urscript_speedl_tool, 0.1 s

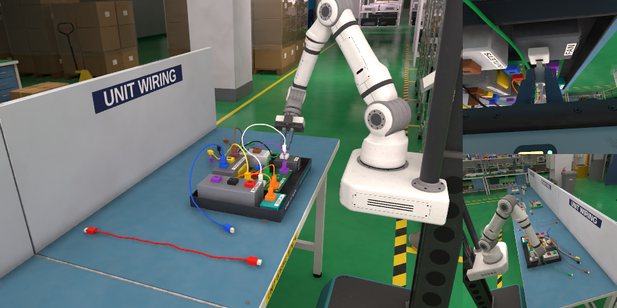R 189 539 1428, -27 74 -62, 92 1 -39, 13. Base. Camera 636, -1 37 93, 100 4 0

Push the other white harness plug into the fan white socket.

speedl(in_tool([0.002, -0.002, 0.015, 0.00, 0.00, 0.00]), a=5)
rq_move(255)
set_base([0.000, 0.000, 0.00])
